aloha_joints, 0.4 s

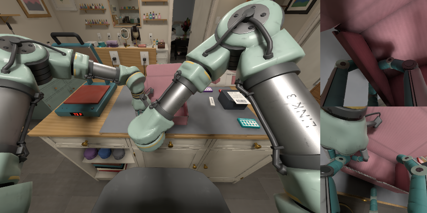R joints 122 -5 -117 130 -157 112 15, 465 13 958, 83 -10 -55, -9 -99 5, 118, tips 0 -68 146, 58 33 147, -58 34 146. L joints 115 22 -124 98 -89 67 -46, 521 90 877, 8 -10 -99, -5 -99 10, 6, tips 0 19 132, 12 -3 131, 1 -2 132. Torso joints 265. Base. Head 1 41. Camera 110 2 1309, 75 1 -66, 2 -100 0
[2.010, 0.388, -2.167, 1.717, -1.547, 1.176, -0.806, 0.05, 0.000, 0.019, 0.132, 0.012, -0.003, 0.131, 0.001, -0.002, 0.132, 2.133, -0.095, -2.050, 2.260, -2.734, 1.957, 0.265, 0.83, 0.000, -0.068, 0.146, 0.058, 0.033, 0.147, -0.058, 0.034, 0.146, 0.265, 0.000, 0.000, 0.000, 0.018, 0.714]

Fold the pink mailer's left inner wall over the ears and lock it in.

[2.008, 0.389, -2.167, 1.715, -1.547, 1.175, -0.809, 0.00, 0.000, 0.012, 0.128, 0.001, -0.001, 0.124, 0.011, 0.006, 0.123, 2.111, -0.112, -2.074, 2.258, -2.758, 1.962, 0.287, 0.83, 0.000, -0.068, 0.146, 0.058, 0.034, 0.147, -0.058, 0.034, 0.147, 0.265, 0.000, 0.000, 0.000, 0.018, 0.714]
